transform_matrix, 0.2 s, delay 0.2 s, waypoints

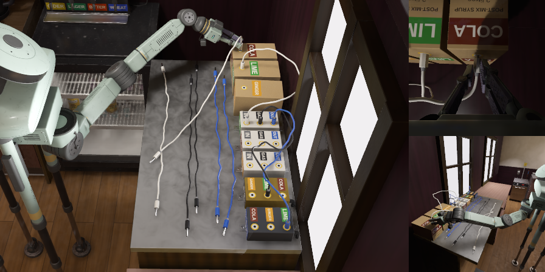R 867 536 148, 87 -1 -50, 0 100 -3, 15. Base. Camera 693 -1164 1433, 2 67 -74, 100 0 3
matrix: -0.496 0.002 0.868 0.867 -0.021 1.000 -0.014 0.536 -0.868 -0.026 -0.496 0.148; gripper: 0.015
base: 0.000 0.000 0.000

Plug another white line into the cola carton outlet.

matrix: -0.523 0.001 0.852 0.870 -0.024 1.000 -0.017 0.536 -0.852 -0.030 -0.523 0.124; gripper: 0.000
